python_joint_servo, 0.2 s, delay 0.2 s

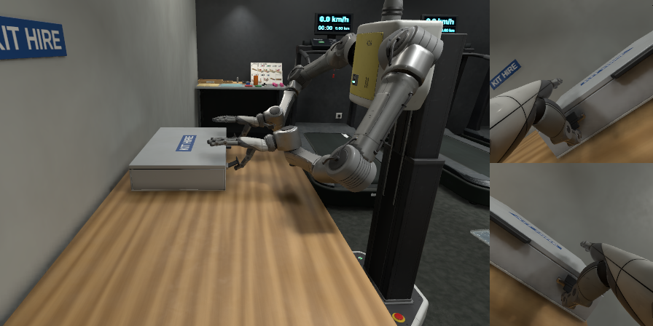R joints 29 67 -80 109 -43 -58 122, 589 -304 76, 59 0 -81, 81 -1 59, 104, tips 14 26 135, 29 158 101, 5 166 110, -19 156 105. L joints 30 27 -74 103 -39 -76 92, 594 34 72, 59 0 -81, -81 1 -59, 104, tips 14 -26 135, 29 -158 101, 5 -166 110, -19 -156 105. Torso joints 787. Base. Camera 617 1154 479, -6 -94 -34, -100 6 2
right.servo_j([0.512, 1.163, -1.388, 1.909, -0.758, -1.007, 2.125])
right.gripper.move(0.104)
right.move_thumb(0.014, 0.026, 0.135)
right.move_index(0.029, 0.158, 0.101)
right.move_middle(0.005, 0.166, 0.110)
right.move_ring(-0.019, 0.156, 0.105)
left.servo_j([0.520, 0.475, -1.290, 1.789, -0.675, -1.325, 1.612])
left.gripper.move(0.104)
left.move_thumb(0.014, -0.026, 0.135)
left.move_index(0.029, -0.158, 0.101)
left.move_middle(0.005, -0.166, 0.110)
left.move_ring(-0.019, -0.156, 0.105)
torso.move(0.787)
base.move(0.000, 0.000, 0.000)

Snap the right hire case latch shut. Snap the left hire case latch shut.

right.servo_j([0.522, 1.174, -1.381, 1.927, -0.733, -1.004, 2.107])
right.move_thumb(0.015, 0.027, 0.135)
right.move_index(0.029, 0.155, 0.104)
right.move_middle(0.005, 0.165, 0.110)
right.move_ring(-0.019, 0.157, 0.105)
left.servo_j([0.530, 0.476, -1.277, 1.806, -0.658, -1.333, 1.590])
left.move_thumb(0.015, -0.026, 0.135)
left.move_index(0.029, -0.158, 0.102)
left.move_middle(0.005, -0.165, 0.110)
